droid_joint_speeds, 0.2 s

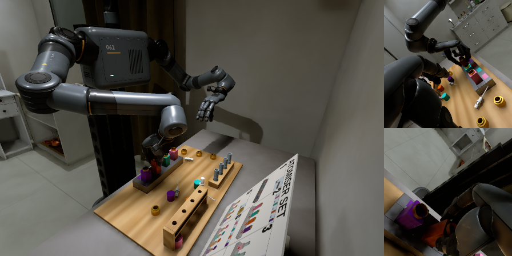R joints 54 44 -66 95 103 -100 -130, 442 -110 89, -3 18 -98, -99 -13 1, 21, tips 17 27 123, 25 64 125, 6 65 124, -14 43 56. L joints 0 47 0 120 98 -77 -56, 447 193 181, 5 -34 -94, -12 93 -35, 96, tips 17 13 122, 29 -106 123, 6 -107 125, -18 -107 121. Torso joints 706. Camera 925 -482 493, -58 70 -40, 76 65 4

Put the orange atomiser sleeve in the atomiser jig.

[-0.05, -0.08, -0.05, -0.12, -0.09, 0.05, -0.08, 0.93, 0.000, 0.000, 0.000, 0.000, 0.000, 0.000, 0.000, 0.000, 0.000, 0.000, 0.000, 0.000, 0.00, 0.00, 0.00, -0.01, 0.00, 0.00, 0.00, 0.00, 0.000, 0.000, 0.000, 0.000, 0.000, 0.000, 0.000, 0.000, 0.000, 0.000, 0.000, 0.000, 0.000]
